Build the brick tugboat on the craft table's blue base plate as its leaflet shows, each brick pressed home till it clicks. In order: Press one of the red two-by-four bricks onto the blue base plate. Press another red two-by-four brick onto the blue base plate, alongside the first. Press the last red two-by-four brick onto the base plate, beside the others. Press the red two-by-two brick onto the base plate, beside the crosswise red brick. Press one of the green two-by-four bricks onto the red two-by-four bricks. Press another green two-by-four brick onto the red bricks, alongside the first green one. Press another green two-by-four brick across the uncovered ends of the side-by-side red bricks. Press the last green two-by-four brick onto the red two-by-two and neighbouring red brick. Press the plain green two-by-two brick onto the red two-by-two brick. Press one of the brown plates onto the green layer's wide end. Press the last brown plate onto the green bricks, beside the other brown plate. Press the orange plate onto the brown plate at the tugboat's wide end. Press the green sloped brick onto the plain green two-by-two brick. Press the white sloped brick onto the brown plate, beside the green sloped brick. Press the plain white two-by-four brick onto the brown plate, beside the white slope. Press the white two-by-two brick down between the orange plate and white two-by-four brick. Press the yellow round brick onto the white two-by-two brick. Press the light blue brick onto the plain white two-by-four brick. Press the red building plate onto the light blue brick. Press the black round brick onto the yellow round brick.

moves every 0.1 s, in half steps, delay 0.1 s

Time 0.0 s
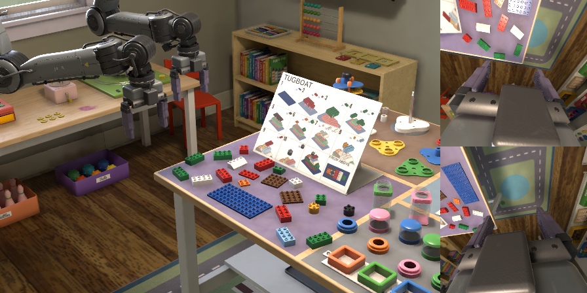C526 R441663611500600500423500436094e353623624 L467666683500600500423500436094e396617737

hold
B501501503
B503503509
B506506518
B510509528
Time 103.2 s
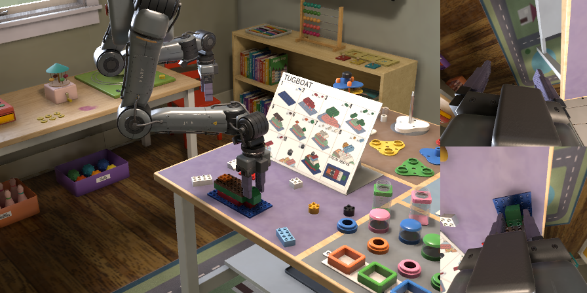C526 R512726632500600500425500434041e429664637 L475707788500600500517500401094e392657753

R501496502
R499478504
R500460513
R495462544
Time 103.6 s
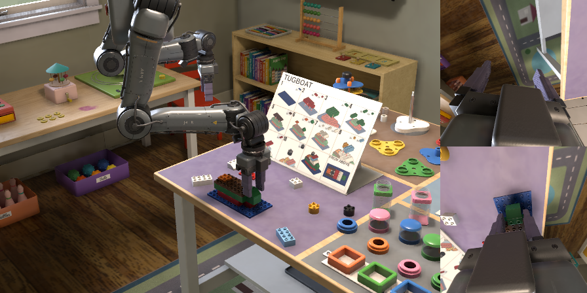C526 R512722633500600500425500434041e429663629 L475707788500600500517500401094e392657753

R489474579500500500536e518490430
R483488601e529494443
R482498606e536500466
R482506606e542504487
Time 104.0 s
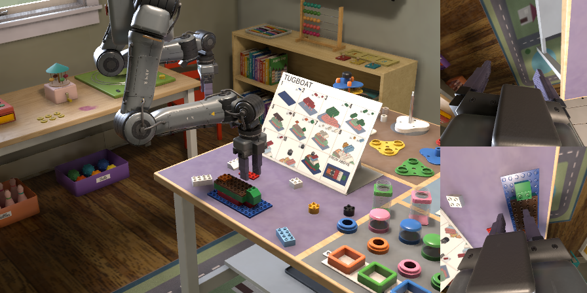C526 R509718651500600500425500434044e435662616 L475707788500600500517500401094e392658753

R485510607
R485514609
R485518609
R485522609
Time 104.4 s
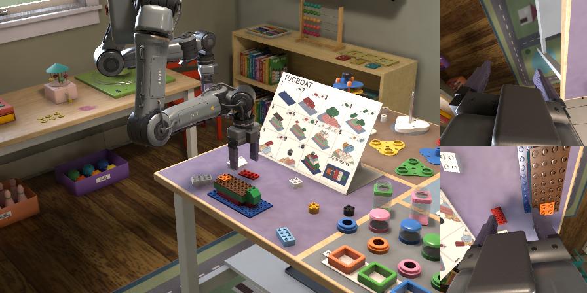C526 R506720674500600499425500434077e446664619 L475707788500600500517500401094e392657753

R486524605
R487528594
R489530579
R491528553
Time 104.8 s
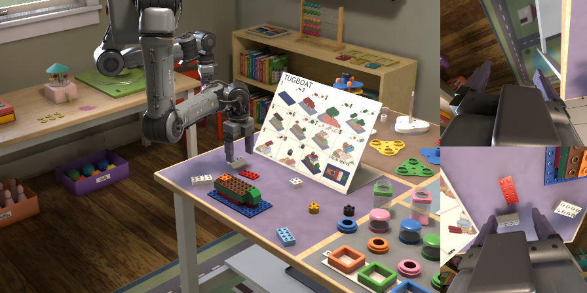C526 R503726695500600500425500434077e450666632 L475707788500600500517500401094e392657753

R493524531
R496516514
hold
hold
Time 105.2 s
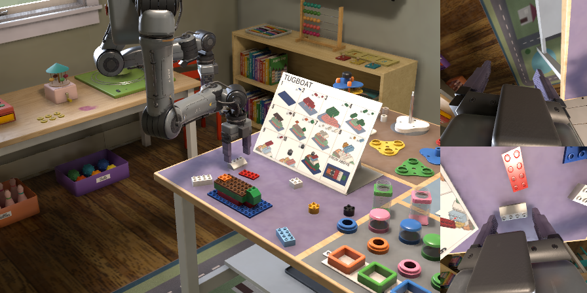C526 R501731702500600500425500434077e448667638 L475707788500600500517500401094e392657753

hold
R502514499
R501528502
R499528502
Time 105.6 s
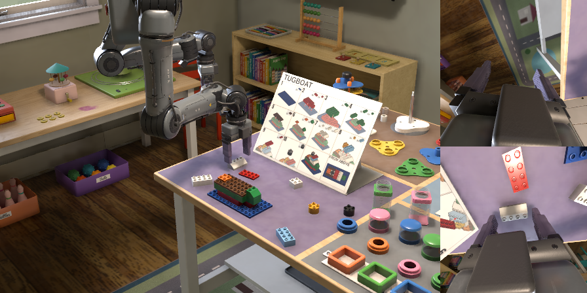C526 R502733701500600500425500434077e445667641 L475707787500600500517500401094e392657753

R500522500
R501512498
hold
hold
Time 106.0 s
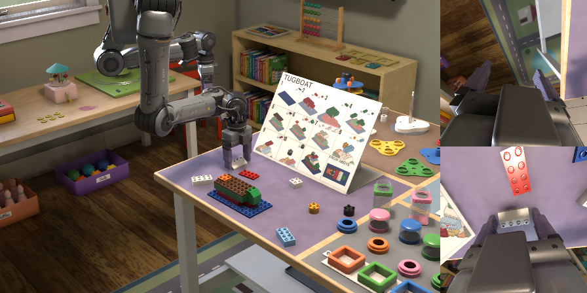C526 R502737701500600500425500434077e443666643 L475707788500600500517500401094e392657753

R500500500500500500460
R501500502500500500460
R501500502500500500460
R500500500
hold
R500500500500500500460
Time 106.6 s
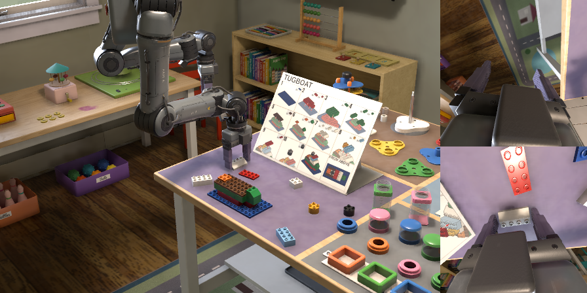C526 R502737702500600500425500434063e443666643 L475707788500600500517500401094e392657753

R500498500500500500490
R500484494500500500490
R502468485500500500490
R503458463
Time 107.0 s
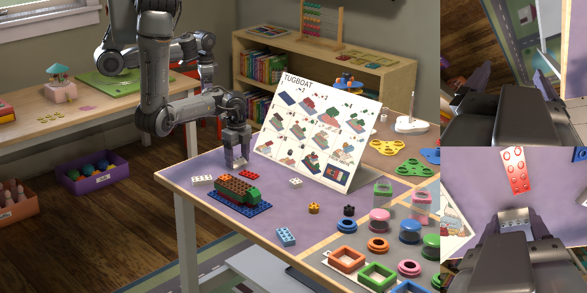C526 R502734701500600500425500434063e445667639 L475707788500600500517500401094e392657753

R505454442
R507458420
R507466408
R505474402
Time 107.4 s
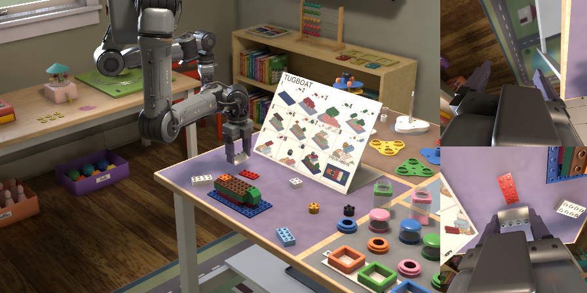C526 R503725687500600501425500434063e445665624 L475707788500600500517500401094e392657753

R507480400
R509484399
R509488399e454488485
R509494399
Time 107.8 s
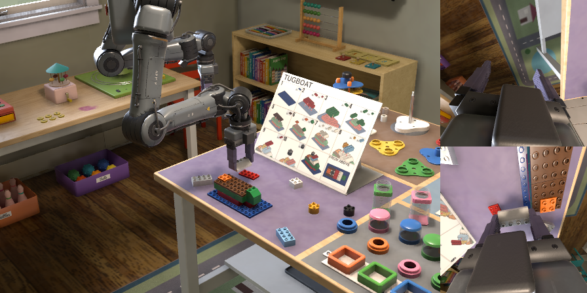C526 R505720664500600501425500434063e434662618 L475707788500600500517500401094e392657753

R509498401
R507504414
R506508431
R504510453
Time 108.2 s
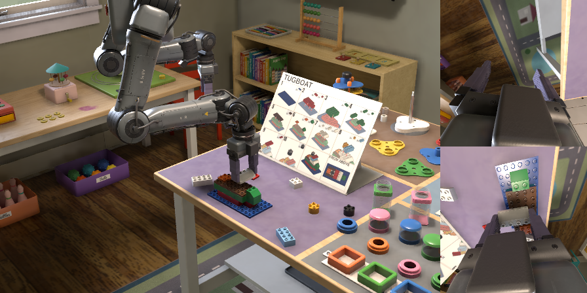C526 R506720644500600501425500434063e425661625 L475707788500600500517500401094e392657753

R502512472
hold
R499504498
hold
